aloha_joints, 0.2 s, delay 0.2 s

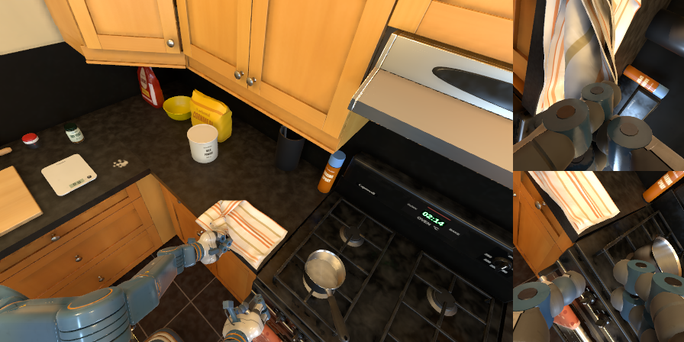R joints 62 27 51 141 -3 -26 -1, 465 -202 1076, 77 28 -57, 61 -59 53, 24, tips 0 -24 116, 15 23 118, -15 23 118. L joints -63 75 -58 121 -5 -43 -102, 567 20 1029, 87 -13 -48, 48 46 74, 0, tips 0 -6 109, 24 8 109, -22 8 110. Torso joints 270. Camera 296 -293 1870, 53 41 -74, 67 -74 8
[-1.106, 1.300, -1.010, 2.116, -0.090, -0.749, -1.784, 0.00, 0.000, -0.006, 0.109, 0.024, 0.008, 0.109, -0.022, 0.008, 0.110, 1.088, 0.478, 0.886, 2.465, -0.045, -0.455, -0.013, 0.21, 0.000, -0.024, 0.116, 0.015, 0.023, 0.118, -0.015, 0.023, 0.118, 0.270]

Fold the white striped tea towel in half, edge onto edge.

[-1.152, 1.470, -1.003, 2.057, -0.085, -0.715, -1.875, 0.00, 0.000, -0.013, 0.103, 0.015, 0.010, 0.108, -0.015, 0.010, 0.109, 1.089, 0.478, 0.886, 2.465, -0.046, -0.455, -0.013, 0.21, 0.000, -0.024, 0.116, 0.014, 0.023, 0.117, -0.015, 0.023, 0.118, 0.270]
